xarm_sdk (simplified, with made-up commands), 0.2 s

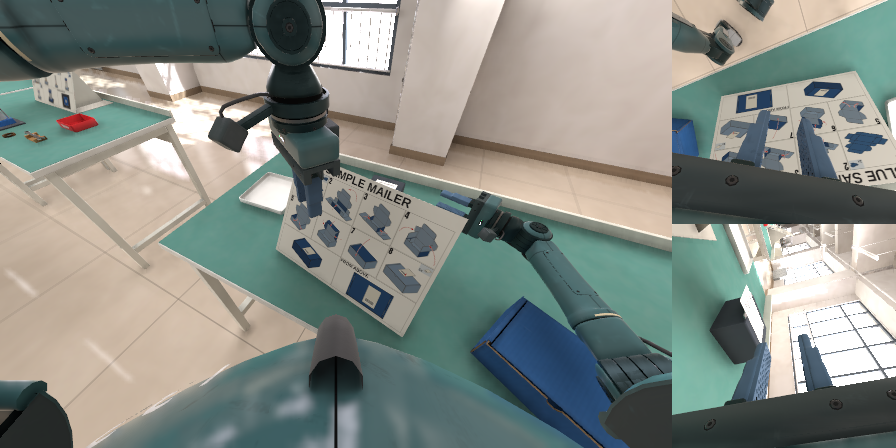R 599 -297 152, 68 73 -3, 2 2 100, 30. L 382 42 332, 1 0 -100, 88 48 1, 30. Base. Head 0 46. Camera 110 0 562, 70 0 -72, 0 -100 0
right.set_servo_cartesian([599.1, -296.8, 151.7, 91.6, -0.4, 137.2])
right.set_gripper_position(234)
left.set_servo_cartesian([382.2, 41.7, 332.1, 179.6, 0.4, 118.9])
left.set_gripper_position(234)
base.move(0.0, 0.0, 0.0)
head.move(0.0, 45.9)

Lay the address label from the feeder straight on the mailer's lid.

right.set_servo_cartesian([598.8, -297.2, 151.7, 91.6, -0.4, 137.1])
left.set_servo_cartesian([382.2, 41.4, 332.2, 179.6, 0.3, 118.9])
base.move(0.0, 0.0, 4.2)
